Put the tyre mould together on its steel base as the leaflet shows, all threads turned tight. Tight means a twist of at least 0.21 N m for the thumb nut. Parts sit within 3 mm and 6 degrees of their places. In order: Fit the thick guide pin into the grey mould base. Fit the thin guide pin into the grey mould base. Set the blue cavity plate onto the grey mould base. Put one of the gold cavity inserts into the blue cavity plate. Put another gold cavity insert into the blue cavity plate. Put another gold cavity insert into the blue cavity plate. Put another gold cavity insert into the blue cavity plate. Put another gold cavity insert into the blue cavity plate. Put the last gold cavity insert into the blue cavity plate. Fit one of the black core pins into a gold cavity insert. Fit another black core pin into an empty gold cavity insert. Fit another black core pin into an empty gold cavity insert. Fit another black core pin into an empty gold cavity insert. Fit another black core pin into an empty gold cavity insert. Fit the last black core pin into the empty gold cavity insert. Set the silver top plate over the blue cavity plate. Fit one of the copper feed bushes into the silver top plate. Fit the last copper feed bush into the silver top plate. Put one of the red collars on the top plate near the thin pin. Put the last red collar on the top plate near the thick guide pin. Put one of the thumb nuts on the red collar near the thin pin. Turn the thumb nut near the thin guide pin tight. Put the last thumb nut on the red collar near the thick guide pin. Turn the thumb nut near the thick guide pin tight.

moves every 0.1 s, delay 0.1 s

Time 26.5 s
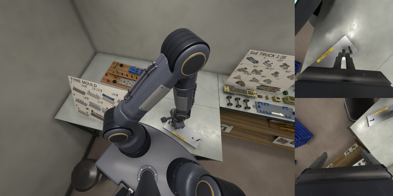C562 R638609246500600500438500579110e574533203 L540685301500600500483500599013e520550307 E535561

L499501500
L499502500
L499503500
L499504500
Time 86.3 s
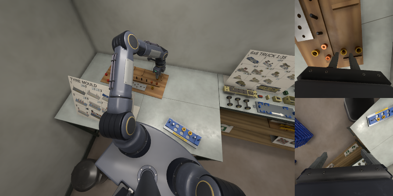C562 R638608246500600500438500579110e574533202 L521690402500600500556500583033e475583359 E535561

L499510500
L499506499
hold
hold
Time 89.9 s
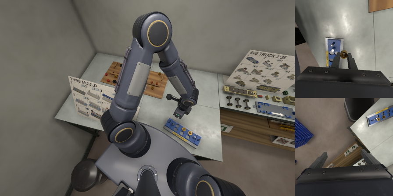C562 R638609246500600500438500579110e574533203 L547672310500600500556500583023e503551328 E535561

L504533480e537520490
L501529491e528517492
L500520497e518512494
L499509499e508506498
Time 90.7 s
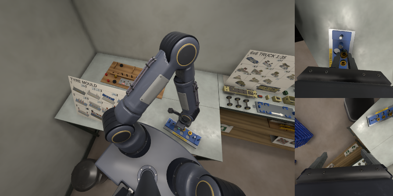C562 R638609246500600500438500579110e574533203 L549688299500600500556500583023e521559321 E535561

hold
hold
L498499501
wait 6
L499500499
L500501499
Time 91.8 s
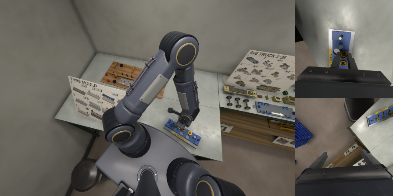C562 R638609246500600500438500579110e574533203 L549688300500600500556500583023e520559322 E535561

L500502500
L499503500
L499502500
L499501500
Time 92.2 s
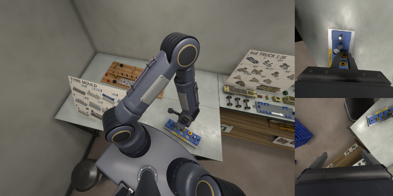C562 R638609246500600500438500579110e574533203 L549689299500600500556500583023e521560321 E535561

L499501500
L498501500
L498501500
hold
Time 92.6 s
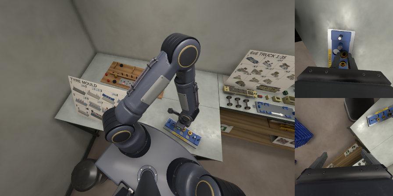C562 R638609246500600500438500579110e574533203 L549689300500600500556500583023e522560321 E535561

L499502499
L499503499
L499504500
L499504500
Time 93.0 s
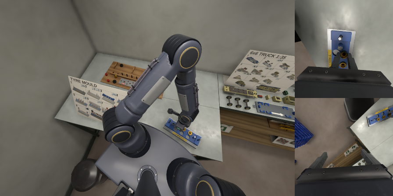C562 R638609246500600500438500579110e574533203 L549691299500600500556500583023e523561321 E535561

L499503500
hold
L499501500
hold
L499499500
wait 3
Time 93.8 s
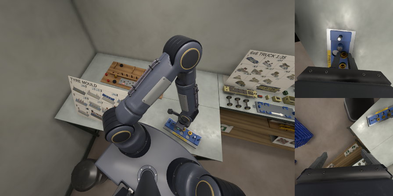C562 R638609246500600500438500579110e574533203 L549692300500600500556500583023e524562321 E535561

hold
hold
L499500500500500500510
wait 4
L498495499
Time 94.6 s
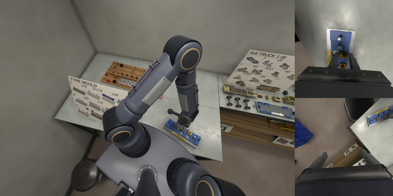C562 R638609246500600500438500579110e574533203 L549692300500600500556500583033e524562321 E535561

L498488499
L498477501
L498466503
L493465511500502500500
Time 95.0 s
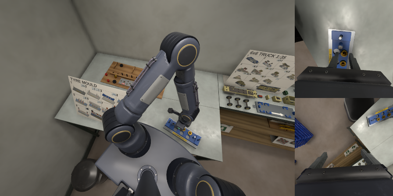C562 R638609246500600500438500579110e574533203 L549687300500600500556500583033e520559322 E535561

L487470522500504500500
L481480533500509500500
L477489542500514500500
L476496543500516500500
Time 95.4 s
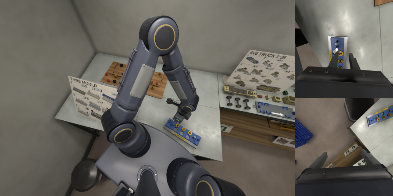C562 R638609246500600500438500579110e574533203 L544674309500600500562500579033e503552329 E535561

L478498541500517500500
L479499540500518500500
L479500538501519500500
L480500537501519500500
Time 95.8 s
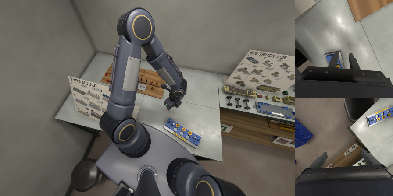C562 R638609246500600500438500579110e574533202 L535673327500600500580500560033e487553338 E535561

L480500537500518500500
L480499537500518500500
L481499536500518500500
L479500537500519500500
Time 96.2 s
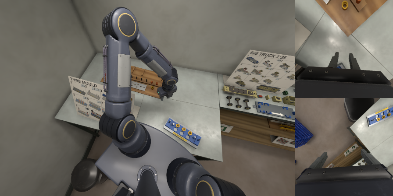C562 R638609246500600500438500579110e574533202 L527673344500600500593500536033e475555342 E535561

L479500539500519500500
L478500542501518500500
L477501543501518500500
L477506541500515500500
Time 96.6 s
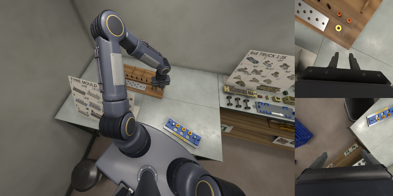C562 R638609246500600500438500579110e574533202 L518673361500600500600500510033e464559346 E535561

L480512537500510500500
L485515527500506500500
L492515515
L497510504
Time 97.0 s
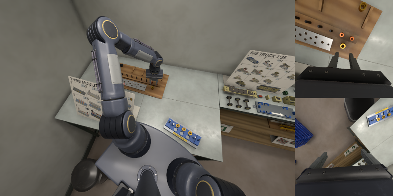C562 R638609246500600500438500579110e575533202 L510678377500600499600500493033e458566350 E535561

L499504500
hold
hold
hold
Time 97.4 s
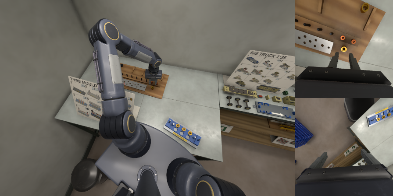C562 R638609246500600500438500579110e574533202 L509680378500600500600500493033e458568351 E535561

hold
L500499499
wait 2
L500500499
L500504499
L500510500
L500518500
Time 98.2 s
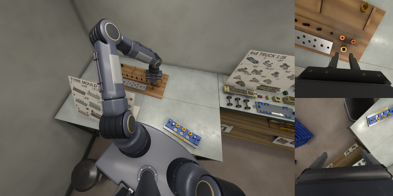C562 R638609246500600500438500579110e574533202 L509682378500600500600500493033e459568352 E535561

L500523500e504517510
L499524500
L499521499
L500514499
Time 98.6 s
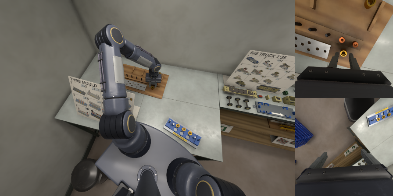C562 R638609246500600500438500579110e574533202 L509692378500600500600500493033e461575355 E535561

L500507500501500500500
L500503500
hold
hold
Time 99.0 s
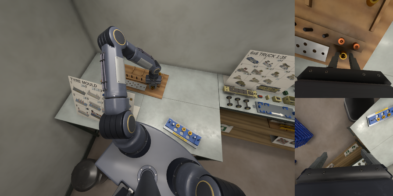C562 R638609246500600500438500579110e574533202 L510695378500600500600500493033e462578357 E535561

L499499499
L499499499500500500467
hold
hold
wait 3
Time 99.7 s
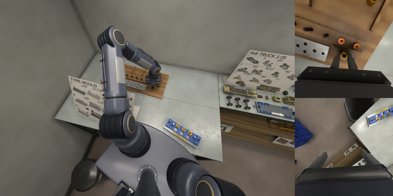C562 R638609246500600500438500579110e574533202 L509695378500600500600500493023e462577357 E535561

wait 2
L500492499
L500483499
L501469496
L502459491
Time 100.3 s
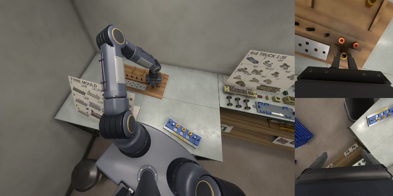C562 R638609246500600500438500579110e574533202 L510692378500600500600500493023e461575356 E535561

L506457483
L510463474499501500500
L515474464500502500500
L518486457500503500500
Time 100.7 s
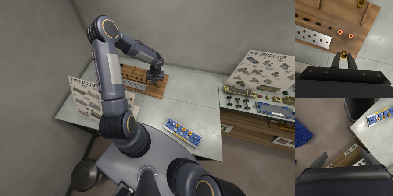C562 R638609246500600500438500579110e575533202 L512675371500600500600500492023e459563348 E535561

L521493452500504500500
L520498450499504500500
L521500449499504500500e520496498
L521500449500504500500
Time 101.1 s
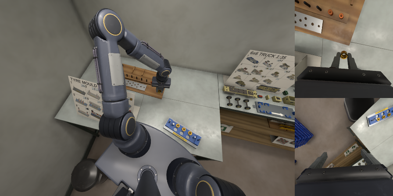C562 R638609246500600500438500579110e574533202 L521671352500600500599500487023e466557344 E535561

L521499449500504500500
L520499450500504499500
L520500450499505499500
L520500451499505500500
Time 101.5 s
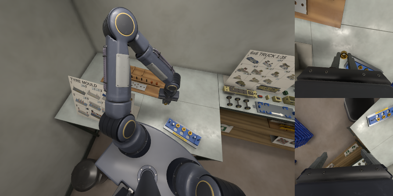C562 R638609246500600500438500579110e574533202 L530671330500600501598500481023e478555342 E535561

L520500451500504500500
L520501451500503500500
L519508454500503500500
L517516458
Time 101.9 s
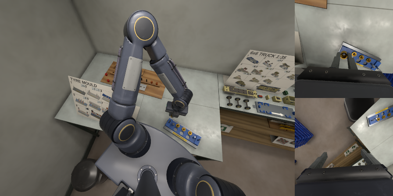C562 R638609246500600500438500579110e574533202 L539671308500600500597500475023e495555337 E535561

L512527469499501499500
L507533482
L503530491e527521497
L500520497e516515499
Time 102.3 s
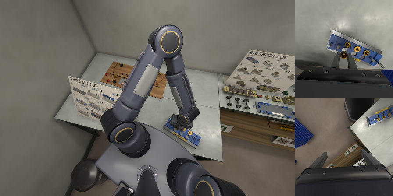C562 R638609246500600500438500579110e574533203 L545682295500600500596500472023e513562332 E535561

L498509500e507507500
Le502502500
L499499500
hold
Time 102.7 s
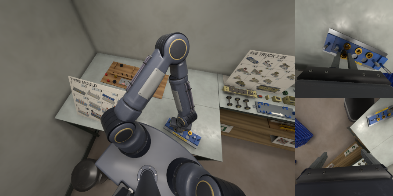C562 R638609246500600500438500579110e574533203 L545688294500600500596500472022e518566332 E535561

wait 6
L498500500
hold
hold
hold
L499499500
hold
hold
hold
L499502500501500500500
L499504501
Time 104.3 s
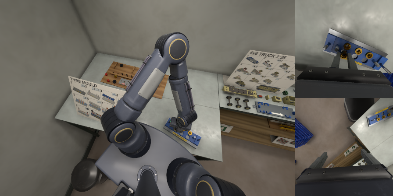C562 R638609246500600500438500579110e574533203 L545688294500600500596500473023e518566332 E535561

L499503500
L499501500
L499501500
L499501500
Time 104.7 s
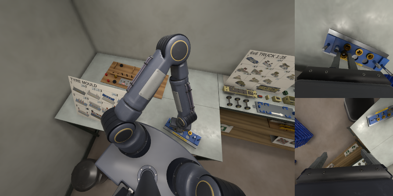C562 R638609246500600500438500579110e574533203 L545689294500600500596500473023e519567331 E535561

hold
L499501500
L499503500
L499504500
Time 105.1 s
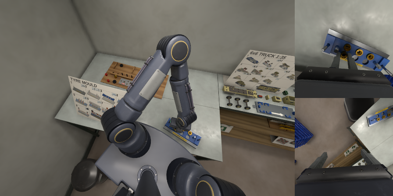C562 R638609246500600500438500579110e574533203 L545690294500600500596500472023e520567331 E535561

L499504500
L499504499
hold
L499499500
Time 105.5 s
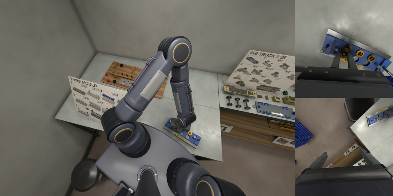C562 R638609246500600500438500579110e574533203 L545692294500600500596500473023e521569331 E535561

hold
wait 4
L499500499500500500510
hold
hold
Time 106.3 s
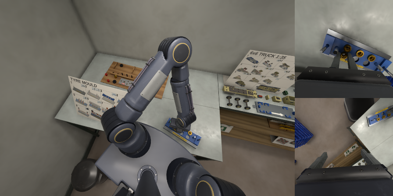C562 R638609246500600500438500579110e574533203 L545692294500600500596500473023e521569331 E535561

hold
hold
L498495500
L498488500
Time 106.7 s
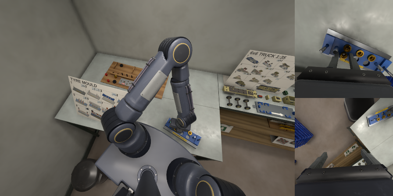C562 R638609246500600500438500579110e574533203 L545692294500600500596500473033e521569331 E535561

L499477501
L498466503
L496464512500499500500
L494471525500498500500
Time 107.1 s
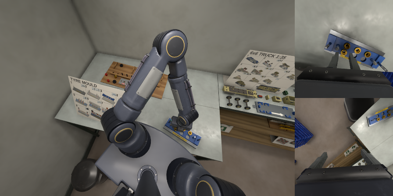C562 R638609246500600500438500579110e574533203 L545683295500600500596500473033e514562332 E535561

L493480537500495500500
L492489546500492500500
L491495551500489500500
L490499551500488500500
